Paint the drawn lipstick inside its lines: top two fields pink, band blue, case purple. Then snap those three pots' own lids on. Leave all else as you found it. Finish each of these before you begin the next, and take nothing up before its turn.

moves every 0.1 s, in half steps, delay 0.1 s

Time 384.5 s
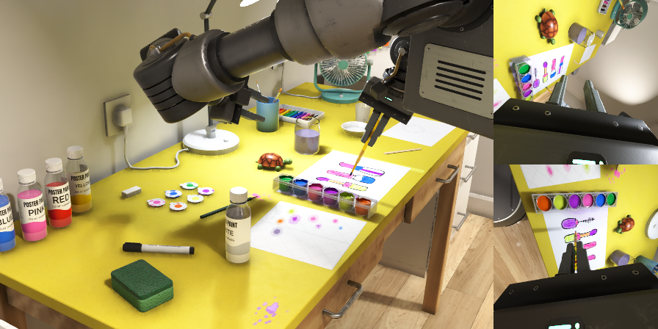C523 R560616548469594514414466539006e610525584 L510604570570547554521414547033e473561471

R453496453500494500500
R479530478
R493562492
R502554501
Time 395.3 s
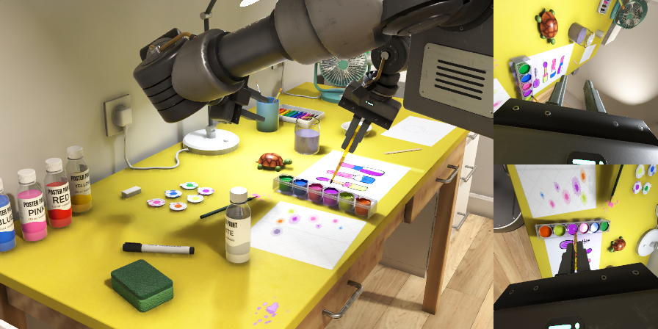C523 R553615541468594513413466536006e604524580 L509604569570546555521414547033e473561471

R550522585500508500500
R553522591500508500500
R552520589500508500500
R552520589502510501500
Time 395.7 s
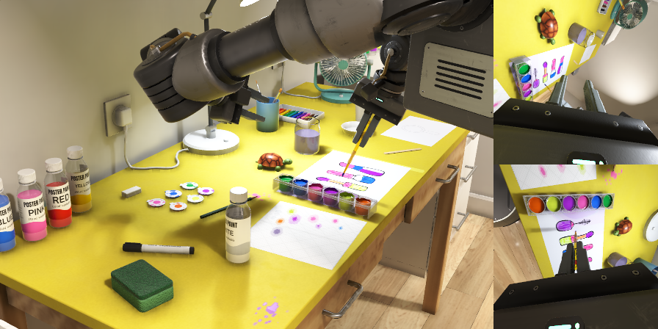C523 R562618557469594515415466541006e621526588 L510604570570547554521414547033e473561471

R552522589502510501500
R552522592502510501500e592504516
R550520588500508500500
R541516571500506500500
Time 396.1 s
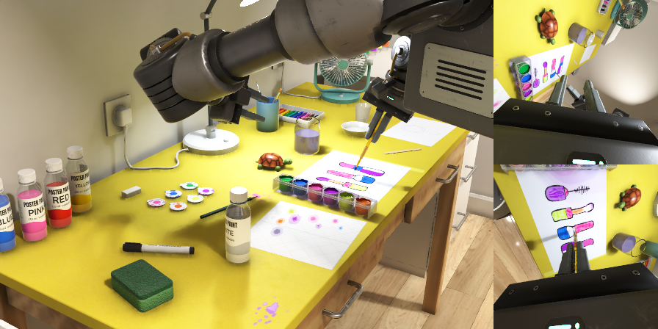C523 R572623574470594517418465546006e640529592 L510604570570547555521414547033e473561471

R528510548500504500500
R513506523
R504502508500502500500
hold
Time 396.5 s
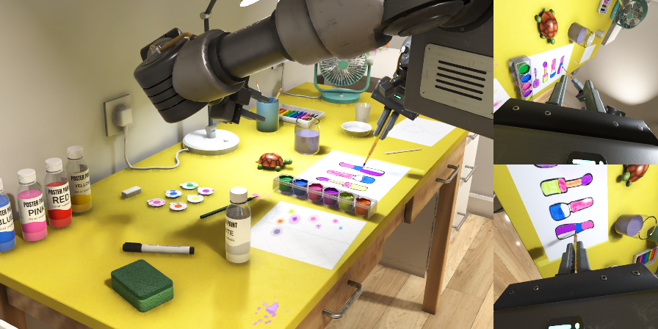C523 R578625585470594518420465548006e649529593 L510604570570547555521414547033e473561471

hold
hold
hold
R501506498
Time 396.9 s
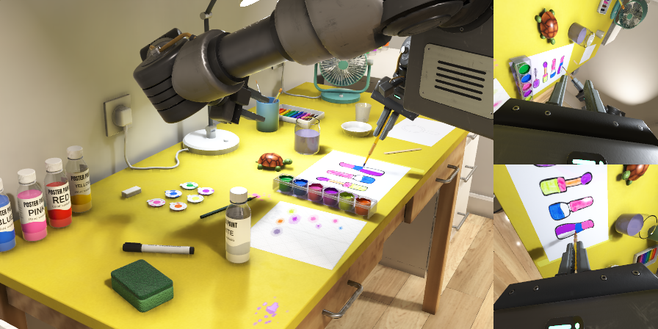C523 R578625585470594518420465549006e649529593 L510604570570547555521414547033e473561471

R501512498
hold
R501502498
R505502497
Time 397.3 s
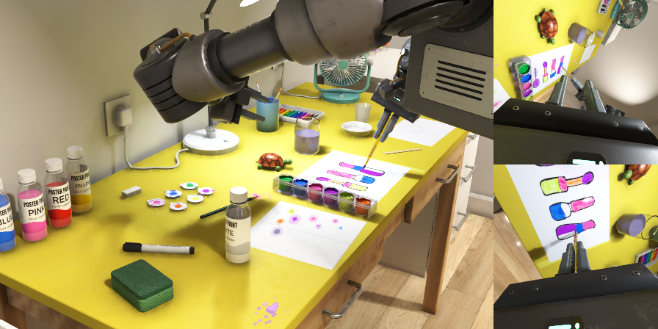C523 R579627585470594518420465549006e649530593 L510604570570547555521414547033e473561471

R512502494
R520502491
R526500487
R528500484
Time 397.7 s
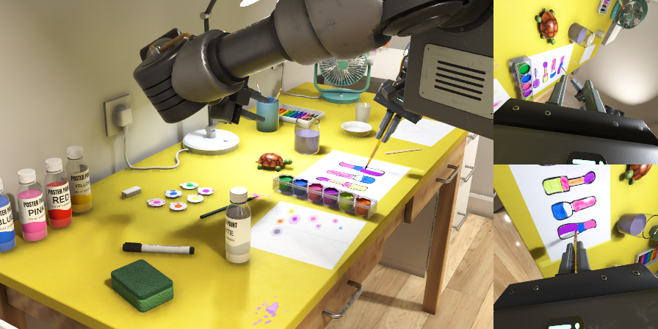C523 R580627584470594518420465549006e651530593 L509604570570547555521414547033e473561471

R525500484
R525502484
R525502484
R522502485
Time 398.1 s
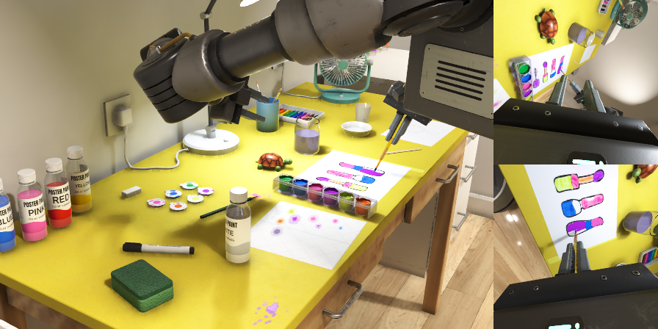C523 R585627581470594518420465549006e655531592 L510604570570547555521414547033e473561471

R518500486
hold
R504500498
R500490500
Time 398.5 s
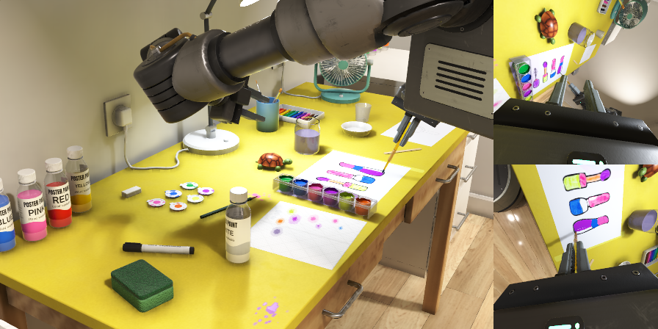C523 R589627578470594518420465549006e658531592 L510604570570547555521414547033e473561471

R498478496
R481474479500498500500
R459480458500494500500e439488503
R442484438500492500500e406488497
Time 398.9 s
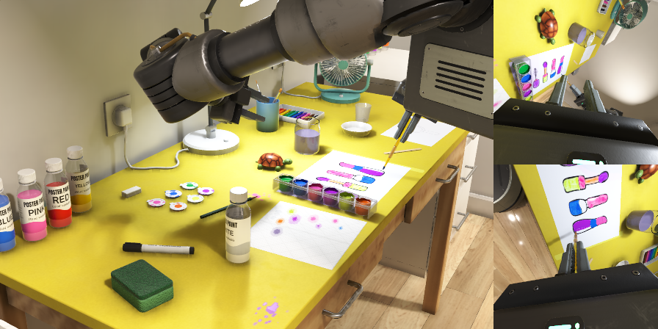C523 R588623577470594518420465548006e656529593 L510604570570547554521414547033e473561471

R432482428500492500500
R426480423500492500500
R425482420500490500500
R425480420500490500500
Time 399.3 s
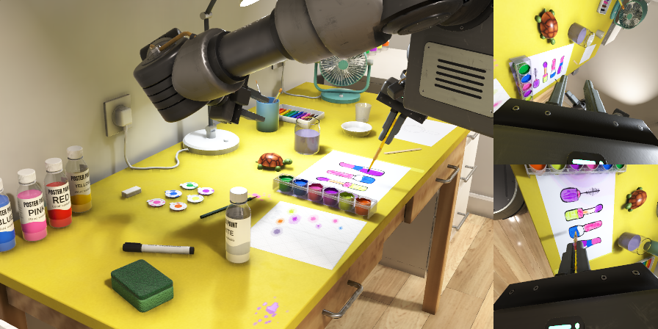C523 R575620564469594516417465544006e637527592 L509604570570547555521414547033e473560471

R427480422500492500500
R427480422498492499500
R430482424500492500500e394482454
R445486441500492500500
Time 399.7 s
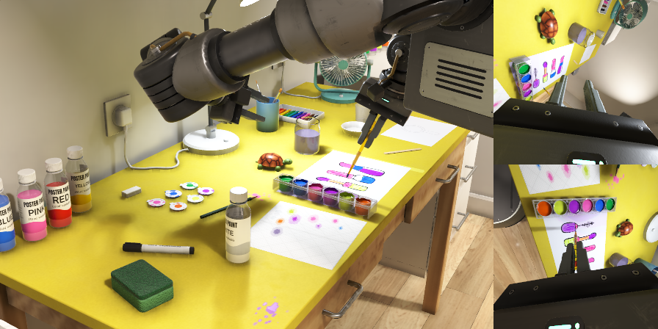C523 R561616549469594514415466539006e614525585 L510604570570547554521414547033e473561471

R463496460
R482530481
R493560492
R501554498
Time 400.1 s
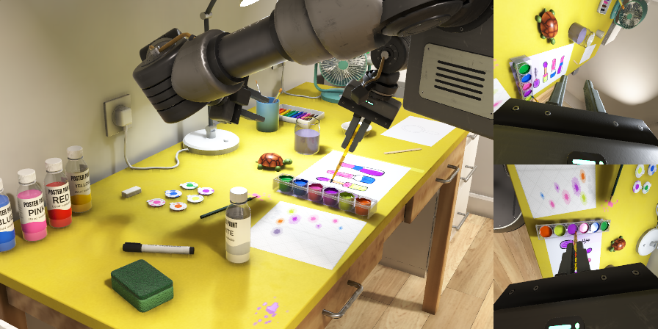C523 R552616540469594513413466536006e601525579 L509604569570546555521414547033e473561471

R502518501
R500468500
R503438502
R514450524500502500500
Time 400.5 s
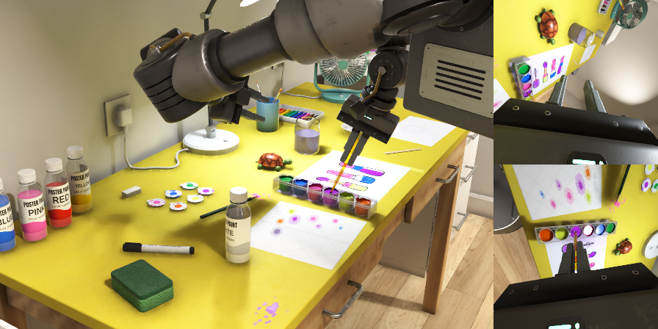C523 R552619540468594513413466536006e602526579 L510604570570547554521414547033e473561471

R529486551501504498500
R543514575500506500500
R550522588500508500500
R555522592499510502500e604510539
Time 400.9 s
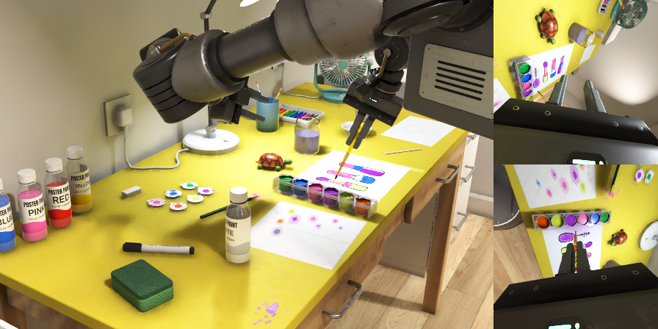C523 R557616548469594514414466538006e610524584 L509604569570546555521414547033e473561471

R553522591500510500500
R553520591502510501500
R552522592502508501500
R554522593500508500500
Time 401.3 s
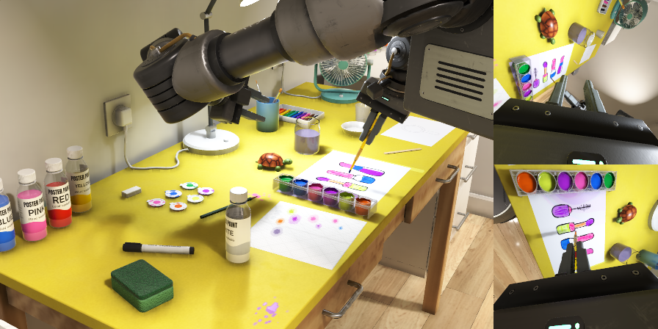C523 R567620565469594516417466543006e630527591 L510604570570547555521414547033e473561471

R552522589500508500500
R541516571500508500500
R527510547
R513504523
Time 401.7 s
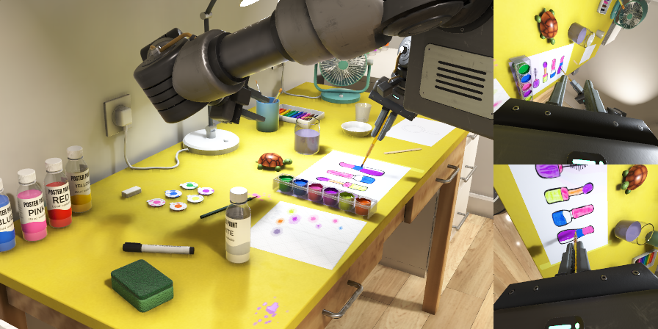C523 R577625583470594517419465548006e648529593 L510604570570547554521414547033e473561471

R504502508500502500500
hold
hold
hold
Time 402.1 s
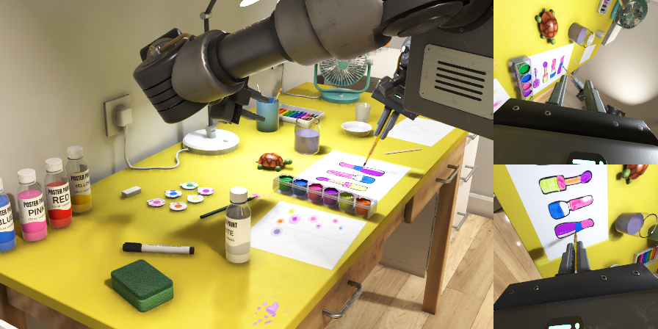C523 R579625586470594518420465549006e650529593 L510604570570547555521414547033e473561471

R501506498
R501512498
hold
hold
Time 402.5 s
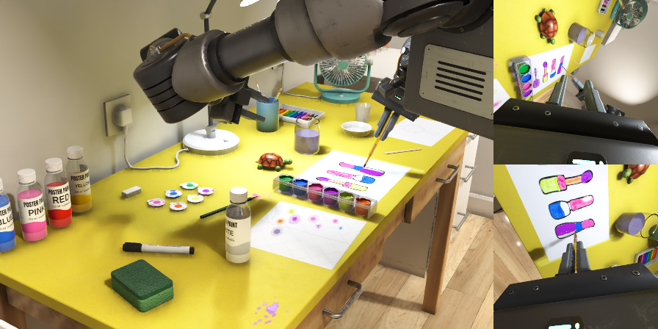C523 R579626585470594518420466549006e650530593 L510604570570547555521414547033e473561471

R507502498
R512502494
R520502491
R526500490
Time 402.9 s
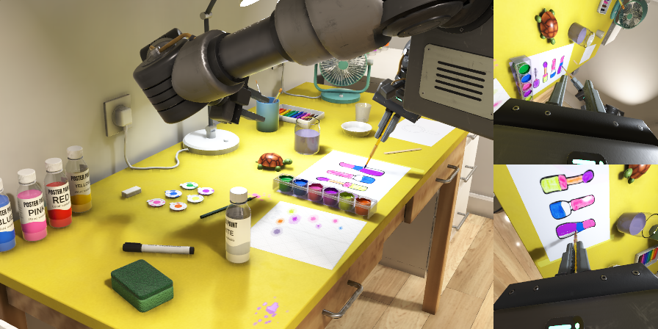C523 R580627585470594518420465549006e651530593 L509604570570547555521414547033e473561471

R528500487
R527500485e517494501
R525502484e517496501
R525500484e516496500
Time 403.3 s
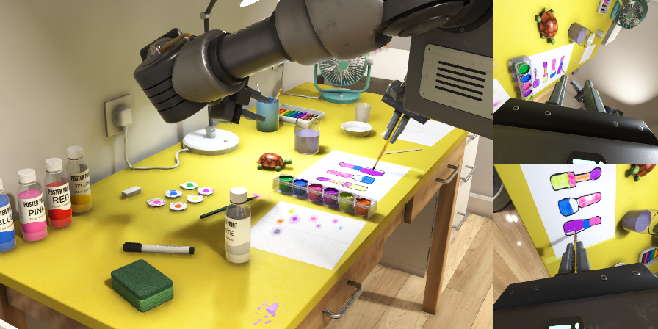C523 R585627582470594518420465549006e655530593 L510604570570547555521414547033e473561471

R521502483
R518500486
hold
hold
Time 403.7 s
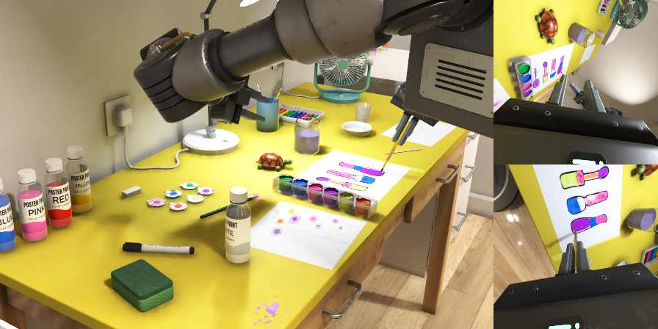C523 R589627579470594518420465549006e658530592 L510604570570547555521414547033e473561471

R500490500
R497478498
R481476479500498500500
R461480456500494500500
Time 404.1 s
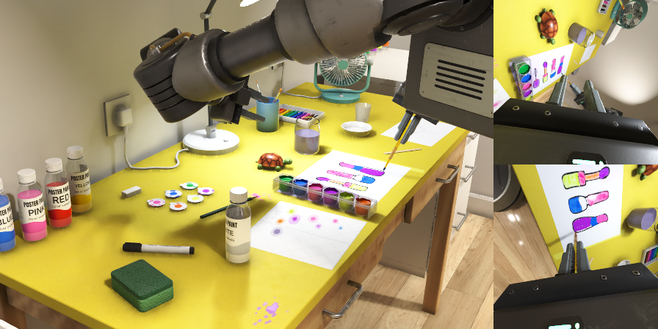C523 R589625579470594518420465549006e658528592 L510604570570547554521414547033e473561471

R440484434500492500500
R429482426501492498500
R424480419501490498500e372486488
R425480420500490500500e375480480
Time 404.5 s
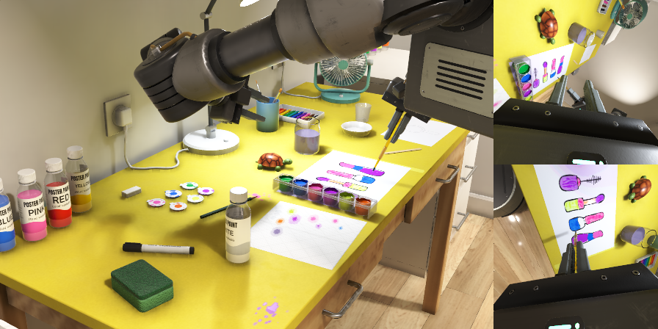C523 R579621568470594516418466545006e643527593 L510604570570547554521414547033e473561471

R426480419500490500500e379484473
R428480420500492500500e382488463
R426482419500492500500e384488457
R430482424500492500500
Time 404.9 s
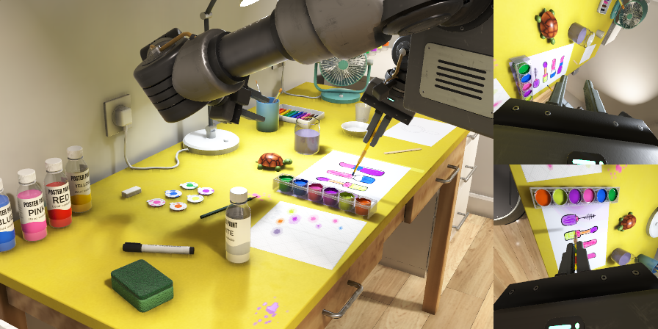C523 R564617553469594515415466540006e619524587 L510604570570547554521414547033e473561471

R443486437500492500500
R461494456
R481530479
R494560495
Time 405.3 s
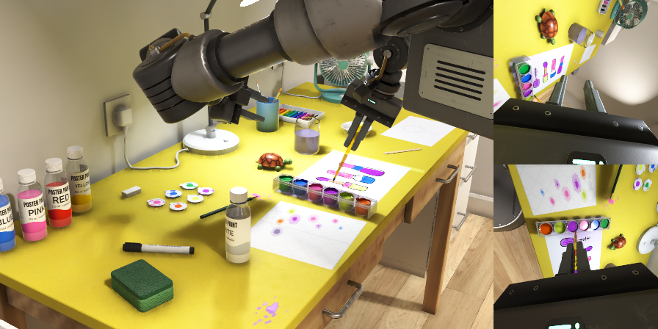C523 R553615540469594513413466536006e602523579 L509604569570546555521414547033e473561471

R502556501
R502518501
R501468498
R503438502
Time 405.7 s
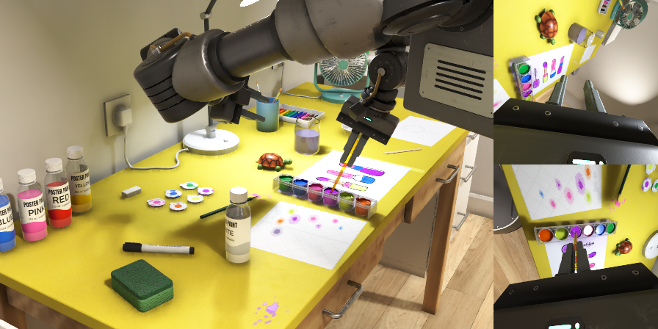C523 R552623540468594513413466536006e602529579 L510604570570547554521414547033e473561471

R514450524
R529486551500504500500
R543514575498508499500
R550522588500510500500
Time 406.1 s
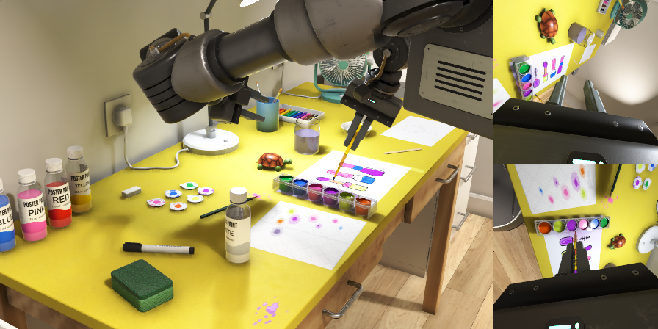C523 R555615544468594513413466536006e606523582 L509604569570546555521414547033e473561471

R554524593500508500500e603510541
R554522593502508501500
R554520593500510500500
R554522593500510500500
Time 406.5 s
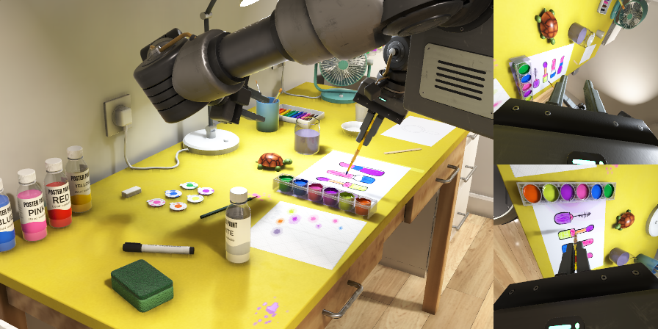C523 R565619561469594515416466542006e625526589 L510604570570547554521414547033e473561471

R554522593500510500500
R552520589502508501500
R541516571502506501500
R529512551502504501500
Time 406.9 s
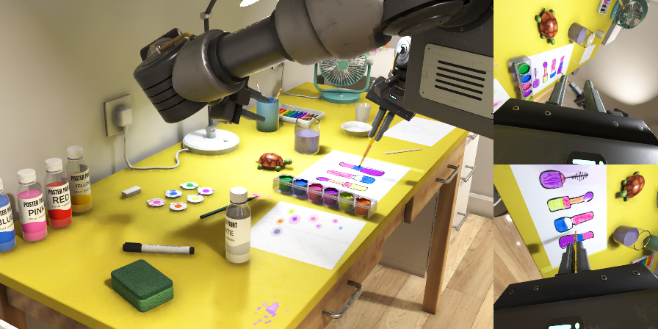C523 R575624579470594517419466547006e644528593 L510604570570547555521414547033e473561471

R513506526
R504502508500502500500
hold
hold
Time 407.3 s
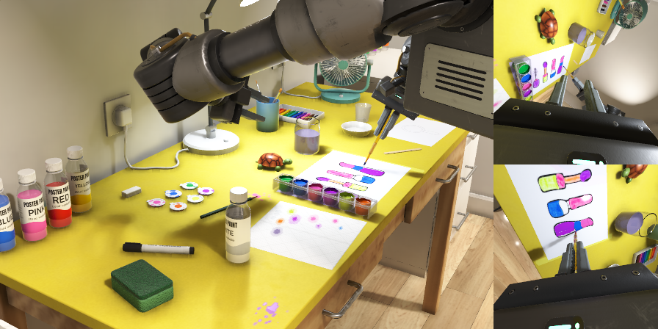C523 R579625586470594518420465548006e650529593 L510604570570547555521414547033e473561471

hold
R500506500
R501510498
R501510498
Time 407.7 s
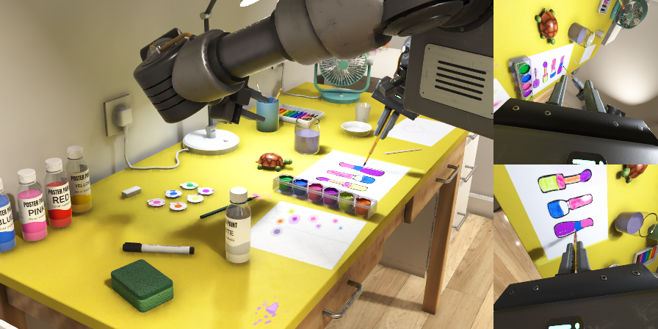C523 R579626586470594518420465549006e650529593 L510604570570547555521414547033e473561471

R503502500
R506500499
R511500499
R518500494e512492501
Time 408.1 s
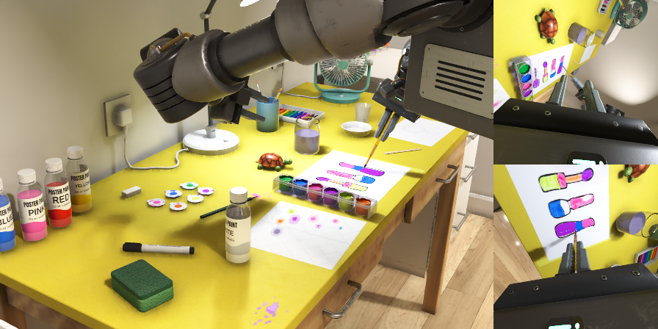C523 R579627586470594518420465549006e651530593 L510604570570547555521414547033e473561471

R524500489
R528500487
R530502485
R527500485
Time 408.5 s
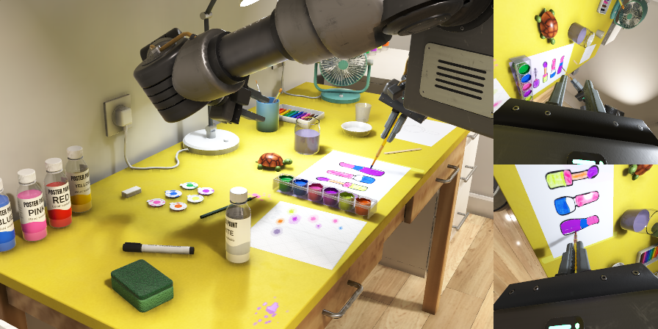C523 R584627584470594518420465549006e654529593 L510604570570547555521414547033e473561471

R526500483
R519500482
R515500484
R507500491
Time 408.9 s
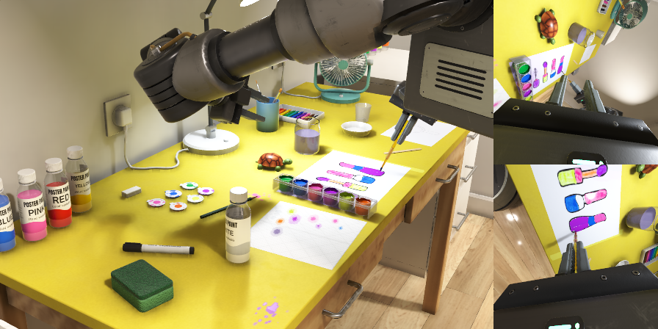C523 R589627581470594518420465549006e658529592 L510604570570547554521414547033e473561471

hold
R500490500
R502478501
R503470510
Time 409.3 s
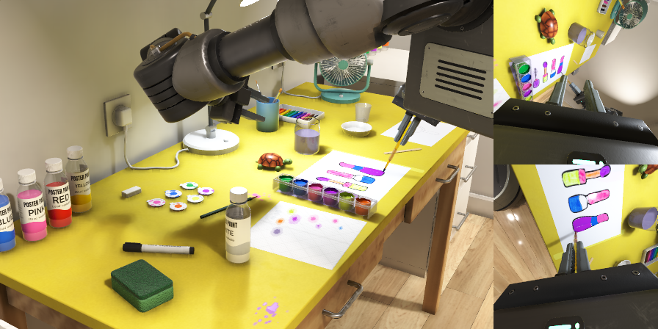C523 R590626580470594518420465549006e658529592 L510604570570547555521414547033e473561471

R503472515
R503480515
hold
hold
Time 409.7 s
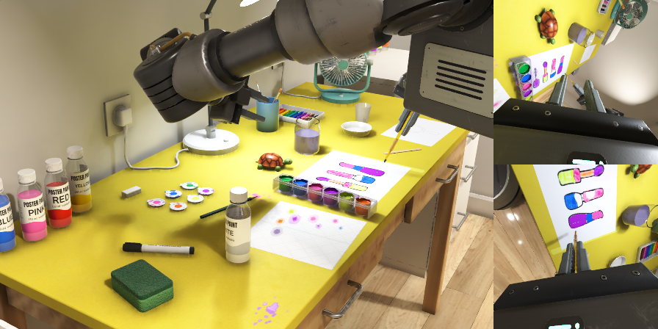C523 R590621582470594518420465549006e660525593 L510604570570547555521414547033e473561471

hold
R492476497
R482450496
R469424494
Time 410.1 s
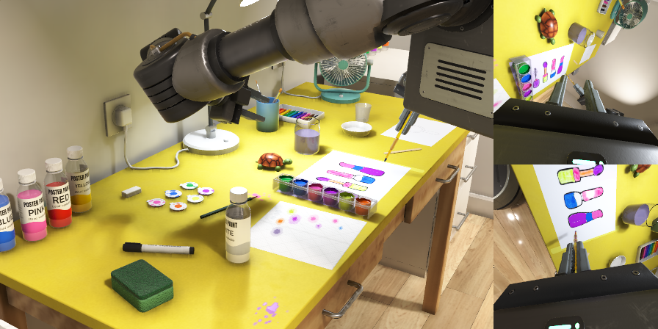C523 R590620582470594518420465549006e660525593 L510604570570547554521414547033e473561471

R463422491497502500500e466440501
R457438489491508511500e486462502
R459468491485516522500e516494500
R459490491482520529500
